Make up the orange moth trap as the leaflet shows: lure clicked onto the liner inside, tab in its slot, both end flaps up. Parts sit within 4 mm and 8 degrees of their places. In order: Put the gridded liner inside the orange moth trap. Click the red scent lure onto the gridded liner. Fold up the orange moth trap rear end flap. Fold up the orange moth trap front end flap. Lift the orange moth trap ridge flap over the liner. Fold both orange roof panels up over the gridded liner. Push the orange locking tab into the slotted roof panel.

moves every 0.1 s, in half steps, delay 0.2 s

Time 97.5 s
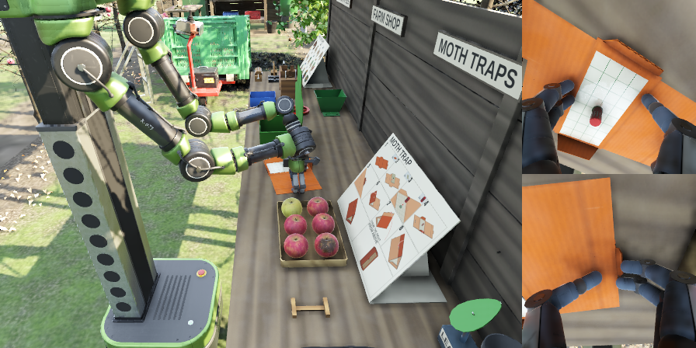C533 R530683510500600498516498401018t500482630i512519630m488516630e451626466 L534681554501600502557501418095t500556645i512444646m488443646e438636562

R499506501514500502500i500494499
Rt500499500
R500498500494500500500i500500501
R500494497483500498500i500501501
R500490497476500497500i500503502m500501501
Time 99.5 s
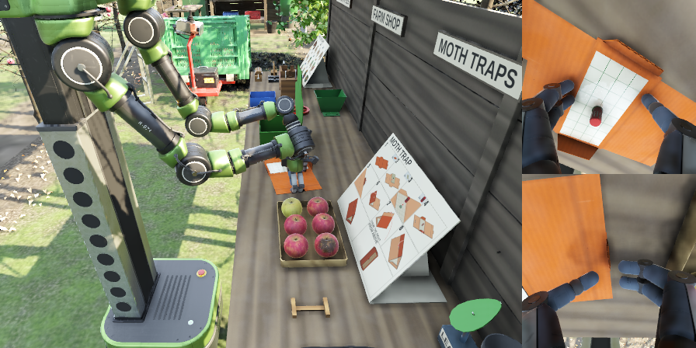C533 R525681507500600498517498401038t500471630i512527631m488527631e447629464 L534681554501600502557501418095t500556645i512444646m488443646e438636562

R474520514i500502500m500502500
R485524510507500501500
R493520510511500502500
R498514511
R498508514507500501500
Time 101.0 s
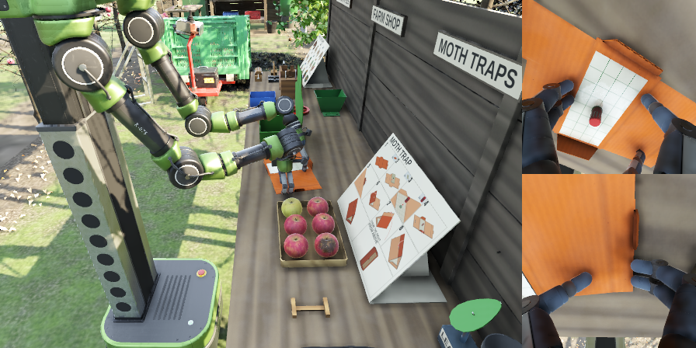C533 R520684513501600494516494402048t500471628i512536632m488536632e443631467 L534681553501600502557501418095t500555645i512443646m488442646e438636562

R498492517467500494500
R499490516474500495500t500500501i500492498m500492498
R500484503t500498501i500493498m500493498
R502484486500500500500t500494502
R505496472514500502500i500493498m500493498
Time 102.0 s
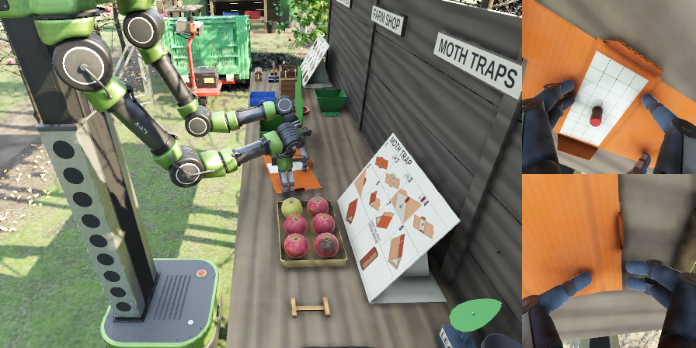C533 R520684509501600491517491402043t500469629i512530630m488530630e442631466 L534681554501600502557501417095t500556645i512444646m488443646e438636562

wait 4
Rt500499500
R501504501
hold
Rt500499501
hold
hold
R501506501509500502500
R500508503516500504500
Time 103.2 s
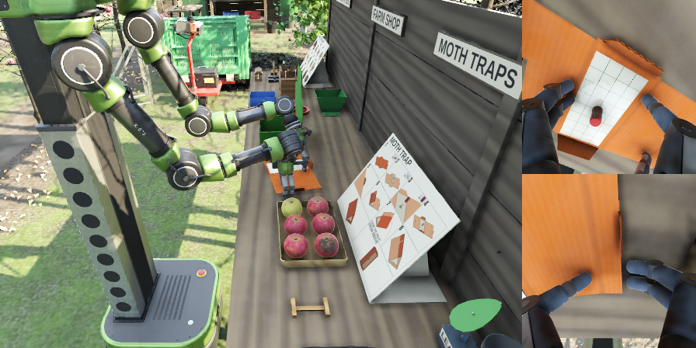C533 R520684509501600497517497401043t500469629i512530630m488530630e442631464 L534681554501600502557501418095t500556645i512444646m488443646e438636562

R500508506519500504500
R499508510514500502500t500498501
R499506513
R498504514t500497501
R496504516499500501500t500498501i500500501m500500501
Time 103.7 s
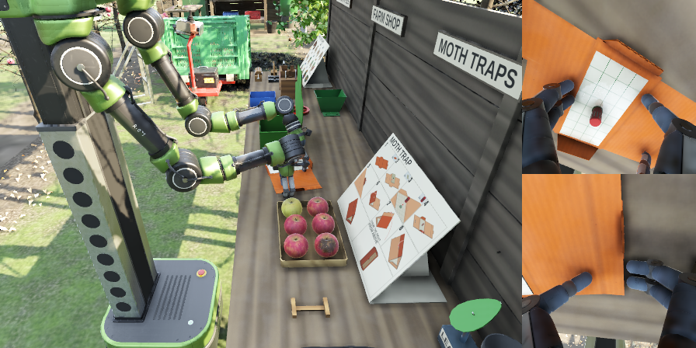C533 R520685510499600507517507402044t500469629i512530630m488530630e442632463 L534681554501600502557501417095t500556645i512443646m488443646e438636562

R496504516494500500500
R496502516487500499500
R498500514481500496500
R496498513476500497500i500496500m500496500
R498498511474500495500
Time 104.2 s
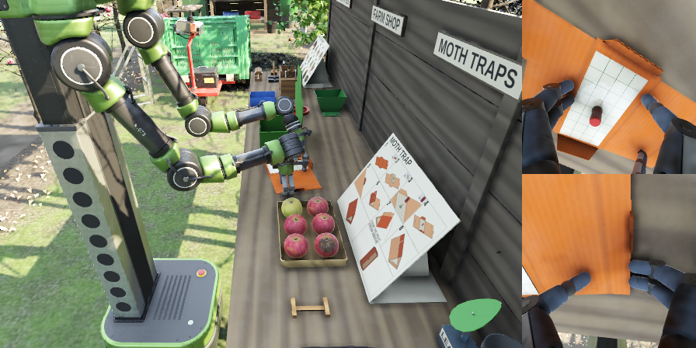C533 R520685512499600503516503401047t500469630i512533631m488533631e442631465 L534681553501600502556501417095t500555645i512443646m488443646e438636562

R499496510473500497500i500495499m500495499
R499496510473500497500t500498501i500494498m500494498
R498496514473500497500i500493498m500493498
R496498519476500497500m500493498
R497498524479500497500i500493497m500492497
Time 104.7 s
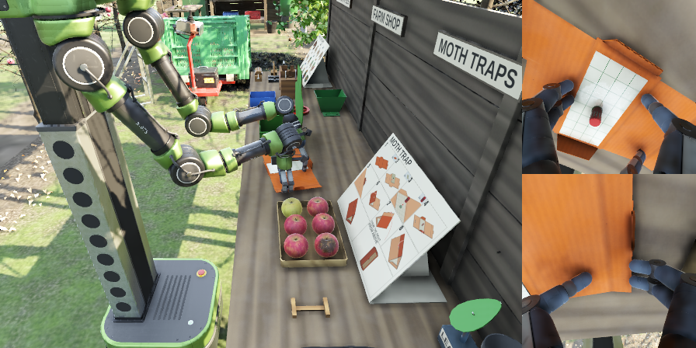C533 R520683512502599485516485402046t500470629i512533632m488533632e443630469 L534681554501600502556501417095t500555645i512443646m488443646e438636562

R495498528484500496500t500497501i500492497
R494500530489500498500i500491497m500490497
R494502530i500489497
Ri500487496m500486496
R496508516t500501499i500485496m500485496
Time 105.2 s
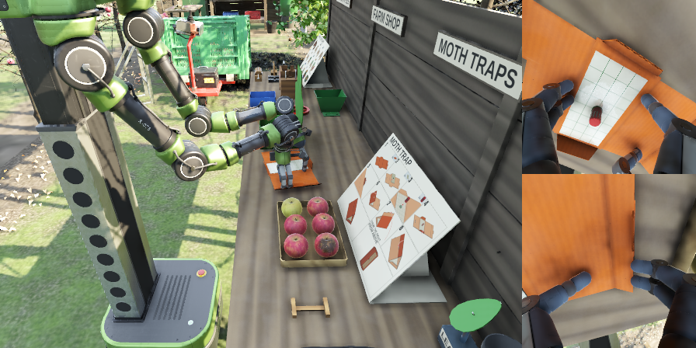C533 R519682515505596473515472405052t500468630i512536632m488536632e444628473 L534681553501600502556501417095t500555645i512443646m488442646e438636562

R500512500504498501500i500485496m500484496
R502516483510498504500i500486497m500486497
R504520466517500505500t500501500i500490499m500489499
R507522460523500505500i500495502m500494502
R509520470530500506500i500499503m500499503
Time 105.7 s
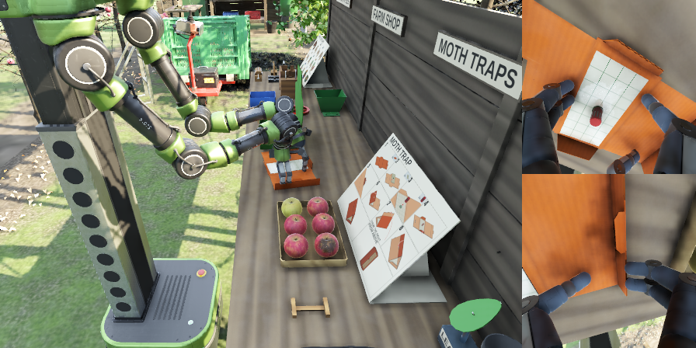C533 R519681516505597474516474405038t500468629i512523626m488523625e444629472 L534681554501600502556501417095t500556645i512444646m488443646e438636562

R514508485533500506500i500501501
R514508497536500506500i500507502m500502501
R516506504536500506500i500508502m500507502
R510506504526500505500i500507502m500508502
R507502501514500502500m500507501
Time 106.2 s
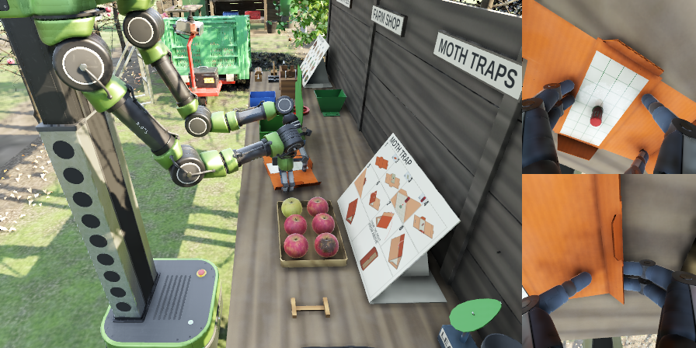C533 R521684512501600496516496401037t500469629i512524629m488522629e444630465 L534681554501600502556501417095t500556645i512444646m488443646e438636562

Ri500502500
R501500501
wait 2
L490526499
L493516499
L494504500497500500500
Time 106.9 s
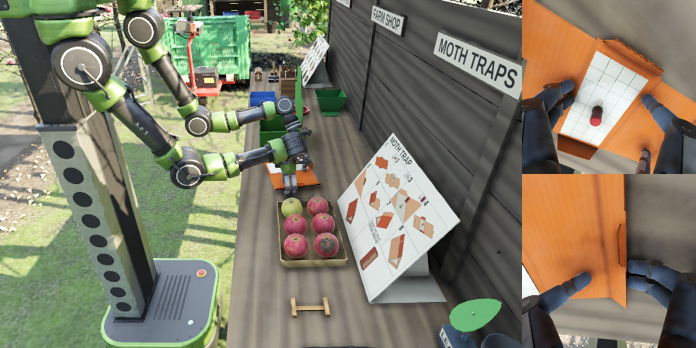C533 R522684512499600505516505401044t500469630i512530631m488530631e444630464 L534681554501600502556501417095t500556645i512444646m488443646e438636562

L496492499500500500500
L494474500501500499500
L490454499i500502500
L472446504499506499500t500502500i500499500m500499500
L449454508497514500500
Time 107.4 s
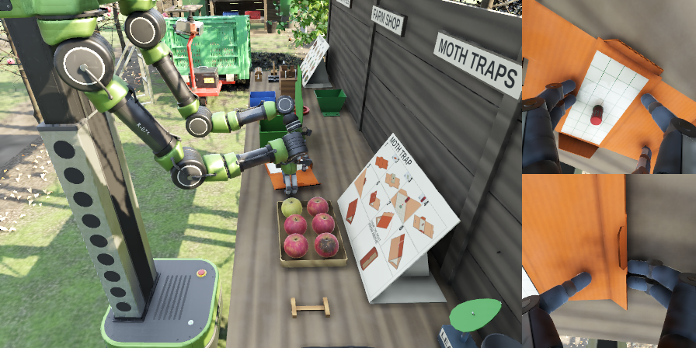C533 R523685512499600505516505401044t500469630i512530631m488530631e444631464 L533679554500600502556501417091t500555645i512446647m488446647e437636562

L428468516496520502500
L416482523496522502500
L417492540497518500500
R499500499 L426500554497512500500
L440512559499508501500
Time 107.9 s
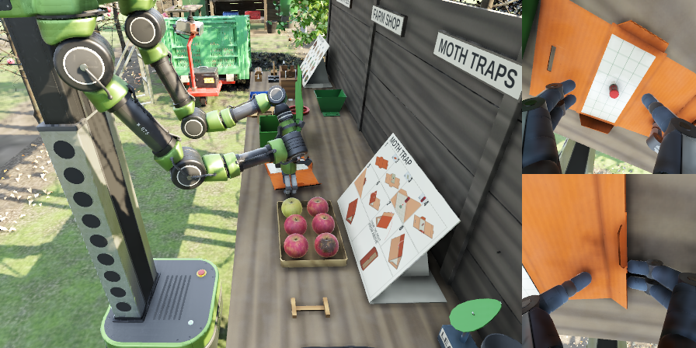C533 R523684512499600505516505401044t500469630i512530631m488530631e444631464 L522671557501600500547499412094t500556645i512445647m488445647e428639563

L454526553
L472538534
L485546516
L493540505
L497532500
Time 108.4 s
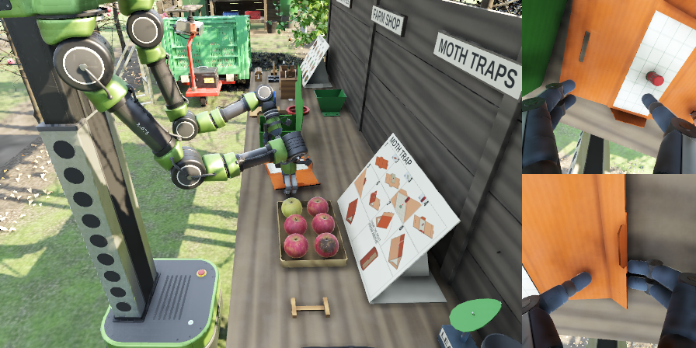C533 R523684512499600505516505401044t500469630i512530631m488530631e444631464 L511676567500600498543498410094t500557645i512445647m488445647e421641564

L496524499
L496520499
L494520497
L494524497
hold
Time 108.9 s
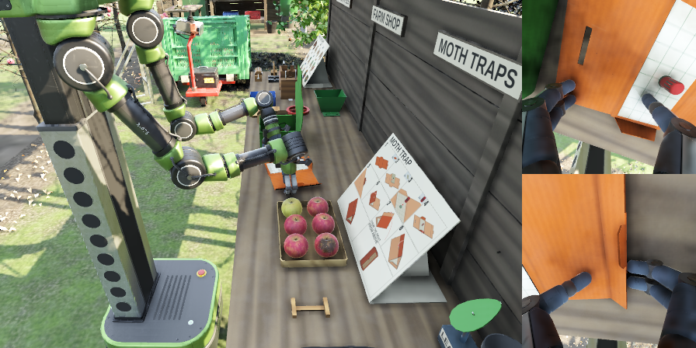C533 R523684512499600505516505401044t500469630i512530631m488530631e444630464 L511681567500600500543499410095t500557645i512445647m488444647e420641564

L494524500497500500500
hold
Lm500501501
hold
Lt500501501
R499502504
R498504509
R498506514 Lm500502501
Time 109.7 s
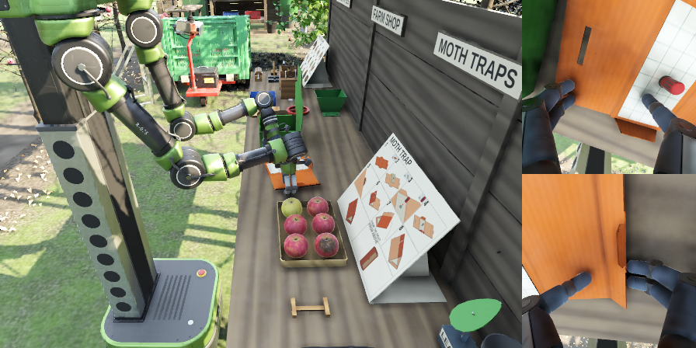C533 R522684512499600505516505401044t500469630i512530631m488530631e444630464 L511681567501600500543500410095t500556645i512444646m488444646e420641564

R498504517
R499496518
R503482517501500501500
R508466515
R513448518504500501500
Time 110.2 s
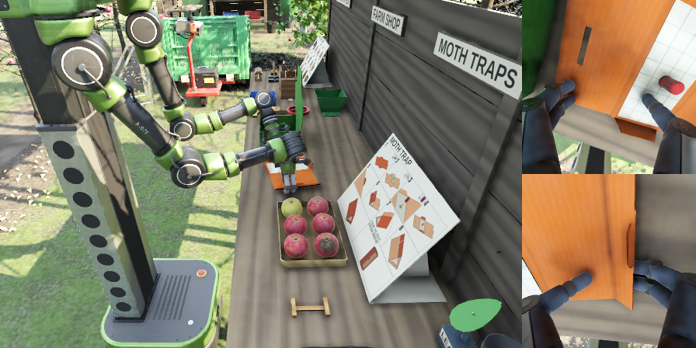C533 R522685515499600505516505401043t500470629i512530630m488530630e445630466 L511681567501600500543499410095t500557646i512444646m488444646e420641564

R515440522 Li500500501
R515436531504500501500 Lm500502502
R517436538506500500500
R516438545506500500500
R515444549510500501500
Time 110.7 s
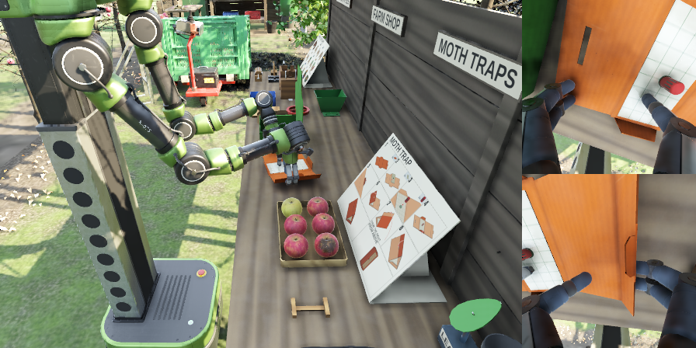C533 R525674519498600507516507402044t500469630i512530631m488530631e449627468 L511681567501600500543499410095t500556646i512444647m488444646e420641564

R515448555514500502500 Lt500501500
R515454557520500505500
R515458560523500505500m500499500
R512464560524500503500 Lm500503501
R509470560524500503500
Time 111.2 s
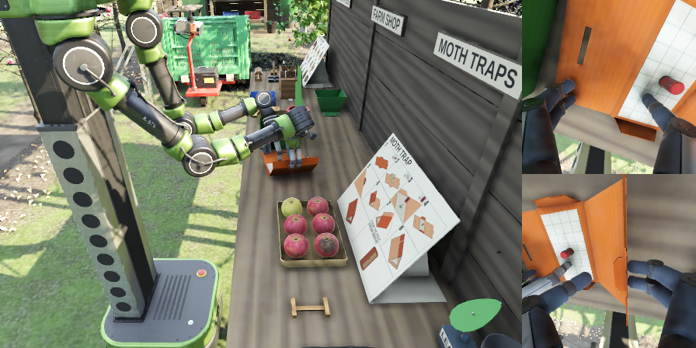C533 R528662531497598518516519403044t500469630i512530631m488530631e454623471 L511681567501600500543500410095t500557646i512445647m488444647e420641564

R504480558524500503500
R499492554523500505500
R495502550521500503500
R493508546521500503500m500499500
R493514540520500502500 Li500499500
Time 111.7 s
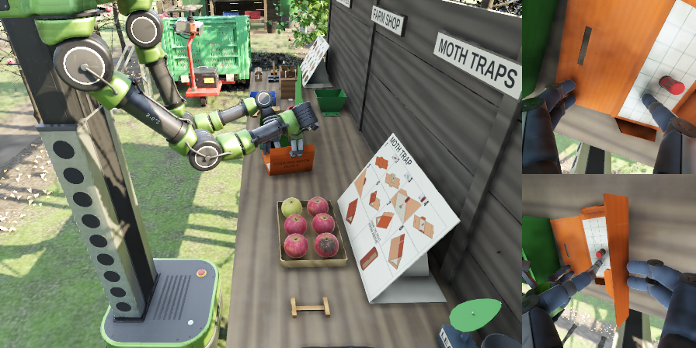C533 R529657542494594533515533407044t500469630i512530630m488530630e456620474 L511681567501600500543500410095t500557646i512445647m488444647e420641564

R494520536519500504500
R495520520510500501500i500503502m500503502
R500518497496500499500i500505503m500505503
R505508472481500496500i500502501m500503502 Lm500503501
R507508452472500495500
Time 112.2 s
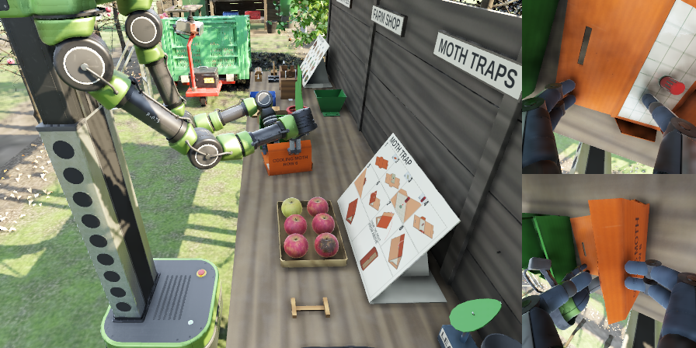C533 R528660549493590543515544411043t500469630i512529630m488529630e456620474 L511681567501600500543500410095t500557646i512445647m488444647e421641564

R509514440467500494500
R510522436464500494500i500499499m500499499
R512528434464500494500
R510530436466500496500 Li500499500
R511514444470500497500
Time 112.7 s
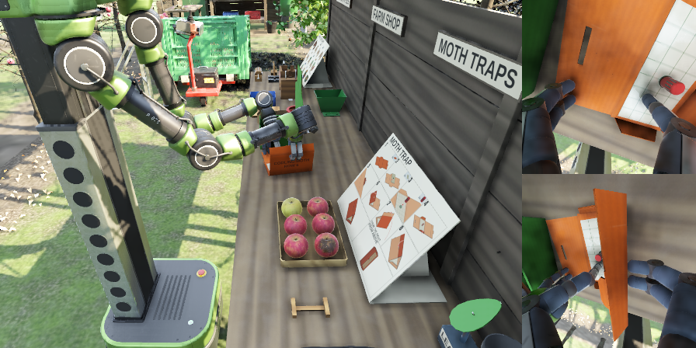C533 R529663538496597524516524404044t500469630i512530631m488531631e456621474 L511681567501600500543500410095t500557645i512445647m488444646e420641564

R513484463476500497500
R517444488481500496500
R520410516
R518408528
R511438524
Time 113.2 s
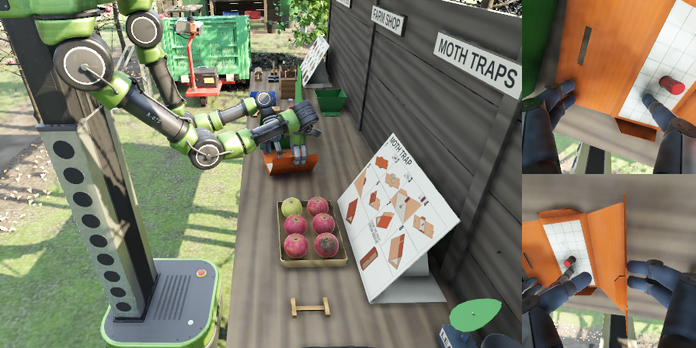C533 R532661530499600506516506402044t500469630i512530630m488530631e458618475 L511681567501600500543500410095t500557645i512445646m488444646e420641564

R503472511
hold
R500498500 Li500498500
hold
hold
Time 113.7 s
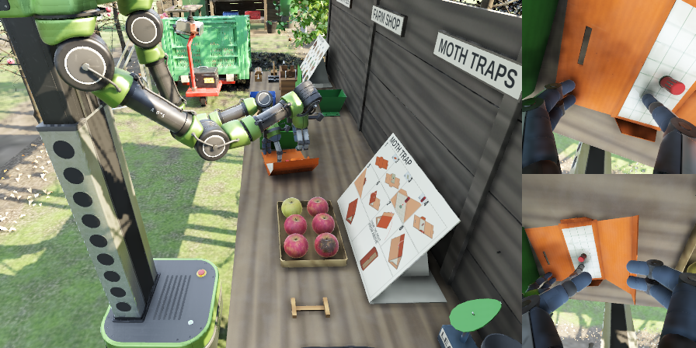C533 R534650533499600505516505401044t500469630i512530630m488530631e461615478 L511681567501600500543500410095t500557645i512445646m488444646e420641564

Rt500505500i500495501m500495500 L496518499t500499500
L497512500
R497502497500502500500t500505500i500495500m500495500 L498512496
R491502492500504500500t500505500i500495500m500495500 L497510489499504499500
R482502484497508500500t500505500i500495500m500495500 L496510475499508499500
R475502474497510500500t500505500i500495500m500495500 L496510461499512499500t500501500m500505501
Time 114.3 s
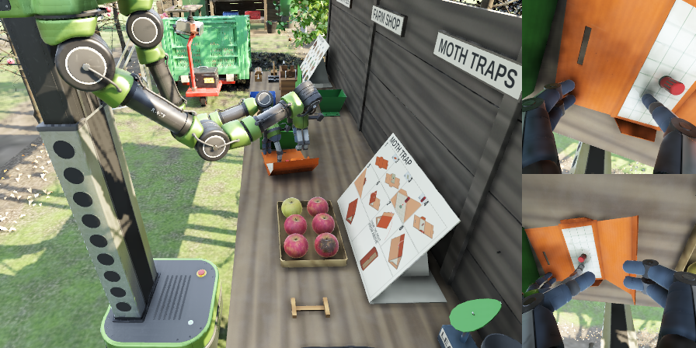C533 R534651532499600505515505401031t500476629i512523631m488524631e461615477 L511681566501600500542500409096t500556645i512443646m488442646e420641564

R468504467497514500500t500505500i500495500m500495500 L497510448497514500500i500500501
R463504460497516500500t500505500i500495500m500495500 L496510439497516500500i500501501m500507502
R459506459494518500500t500505500i500495500m500495500 L495510435497518500500i500502501m500508502
R457506458494518500500t500505500i500495500m500495500 L496510434499518499500i500504501
R460506460494516500500t500505500i500495500m500495500 L495510438499518499500m500509501
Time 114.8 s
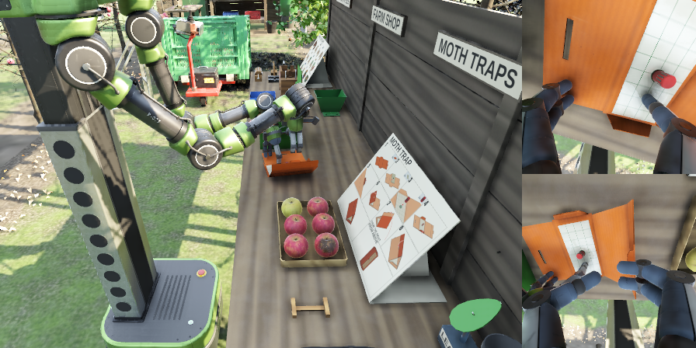C533 R528651526500600503506503400017t500483629i512517631m488517631e454622473 L511681557500600500534500406098t500557645i512441647m488441647e421641562

R466504466497514500500t500505500i500495500m500495500 L496510445497516500500t500501501i500504501m500509501
R475504474497512500500t500505500i500495500m500495500 L497510456497512500500i500504500m500509501
R482502481t500505500i500495500m500495500 L497510468497508500500i500505500m500508501
Rt500505500i500495500m500495500 L496506480
Rt500505500i500495500m500495500 L497502489
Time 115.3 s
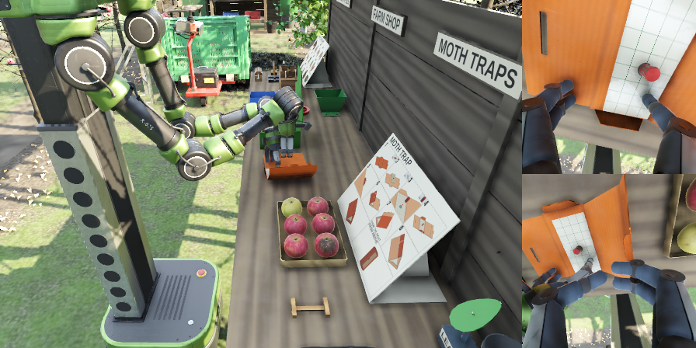C533 R521652520500600500496500400003t500490629i512510631m488510631e447628470 L511681547501600500524500403095t500557646i512444647m488445647e422641561

Rt500501499i500499499m500499499 L497498494
Rt500503498i500497498m500497498 L497492497
Rt500505497i500496498m500496498 L497484497i500499500
L496474499t500499500i500498500m500499500
Rt500504498 L496466499t500499499m500495499
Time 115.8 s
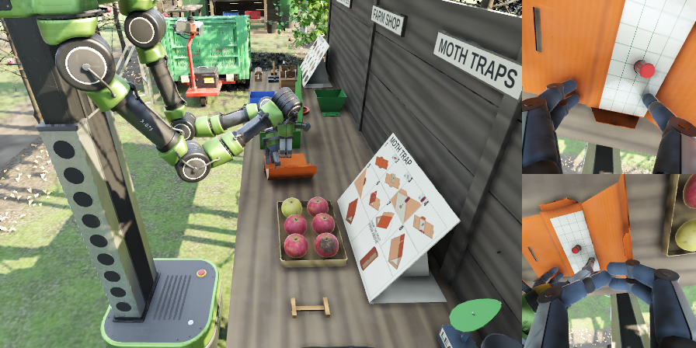C533 R521653519500600500496500400000t500495628i512505630m488505629e446628469 L511680546500600499523499403092t500558646i512447647m488451648e422641560

R496500499t500500501i500499500m500499500 L497466500m500494499
L499474499
hold
Rm500499500
hold
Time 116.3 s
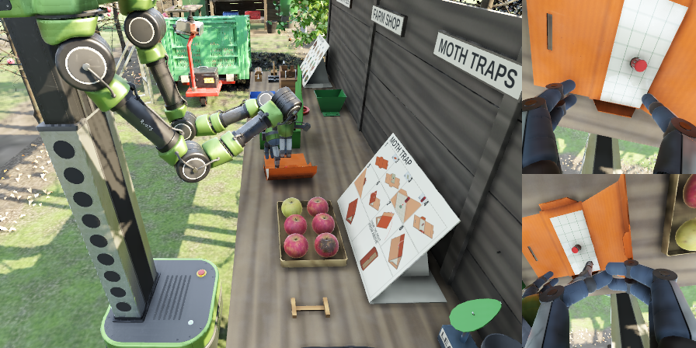C533 R521653519500600500496500400000t500495629i512505630m488505630e446628469 L511674546501600499523499403094t500556645i512445647m488445647e422640561

hold
hold
hold
R497496497
hold
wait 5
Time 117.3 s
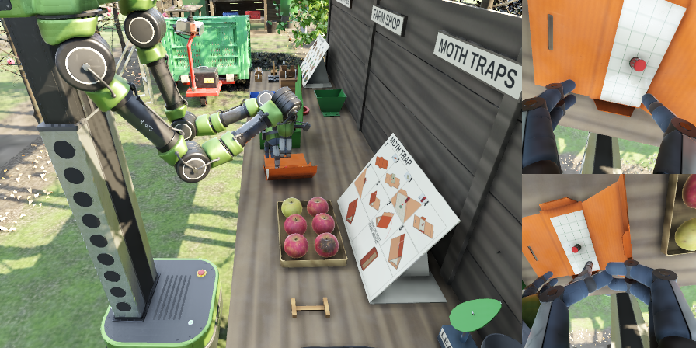C533 R521652519500600500496500400000t500495629i512505630m488505630e446628469 L511674546501600499523499403094t500556645i512445647m488445647e422640561

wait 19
R512524522500496500500 L495498520500494500500t500497501i500501500m500502500
R527548547500490500500 L492496539499488499500t500488500i500510500m500511500
R539568566500484500500 L488496554499482499500t500487498i500511500m500512499
R542574569500484500500 L487496559498480496500t500489495i500511497m500512495
R535578560501488499500 L491496554498476496500t500487486i500511490m500512488
R526582546501492499500 L496498548498474496500t500488486i500513484m500512485
R515580528 L506498532498472496500t500493491i500511487m500509489
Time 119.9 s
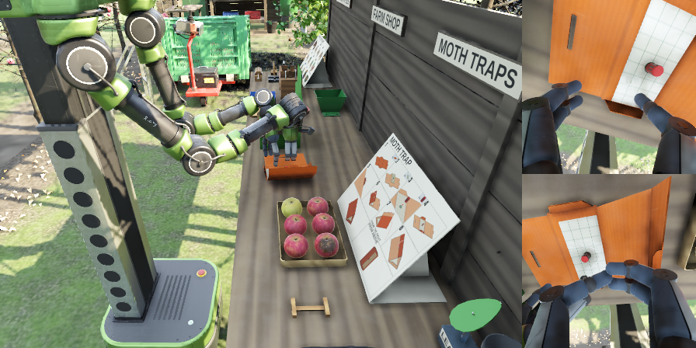C533 R527663529499600499504499400000t500495629i512505630m488505630e452623475 L509674555502600498532497405067t500542642i512457645m488459644e419641562

R509576517 L512500519498472496500t500499500i500500499m500500499
R505566507 L516500506498472496500t500499499i500501498m500501499
R501556499 L516500504498474496500t500499499i500500499m500500499
R499536486 L516500501498474496500t500496497i500503497m500503498
R496516475500502497500 L516500501498474496500t500495498i500503499m500503499
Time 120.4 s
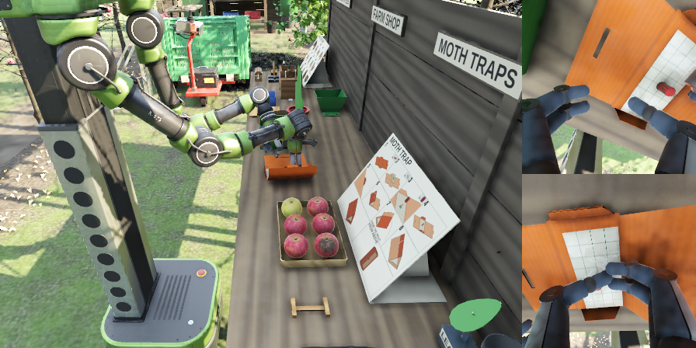C533 R530679535499600499506499400000t500495629i512505630m488505630e455620478 L511674560505600497551495414048t500533632i512468633m488468632e417641562

R493504466 L517502499498474496500t500501499i500500499m500500499
R491500462500504500500 L517502499498476496500t500501499i500500499m500500499
R491498459500506500500 L517502502498476496500t500502500
R490498455500508500500 L517500502498476496500
R488498454500508500500 L517500502498474496500
